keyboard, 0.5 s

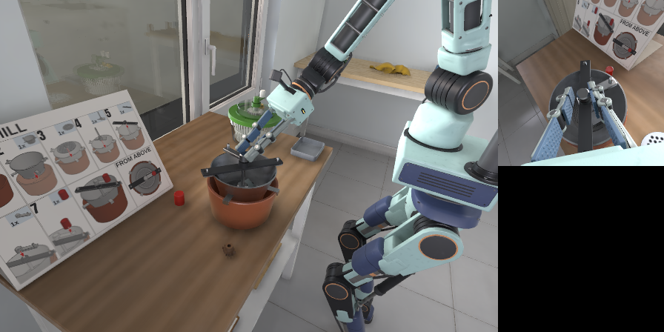R 27 354 619, -63 66 -41, -55 -1 83, 29. Base. Camera 547, 4 55 84, 100 -8 0

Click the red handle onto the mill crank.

> d3 r8 w2 z11
